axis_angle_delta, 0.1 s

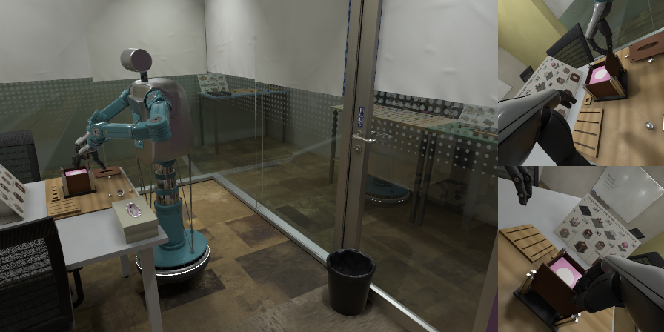R 414 -19 929, -2 4 -100, 100 5 -2, 0, tips 16 41 125, 22 55 125, 4 54 125. L 419 251 950, 0 0 -100, -70 71 0, 96, tips 15 29 113, 22 -122 114, 4 -123 115. Base. Camera 530 2005 1517, -45 -82 -34, -87 49 -2

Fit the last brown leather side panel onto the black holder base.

right position: 0.0 0.0 -1.9; rotation: 0.53 0.85 0.00 0.2; thumb: 0.2 1.9 -0.7; index: -0.2 -1.4 -0.6; middle: 0.0 -0.7 -0.4
left position: 0.0 0.0 0.0; thumb: 0.0 0.0 0.0; index: 0.0 -0.1 0.0; middle: 0.0 0.0 0.0
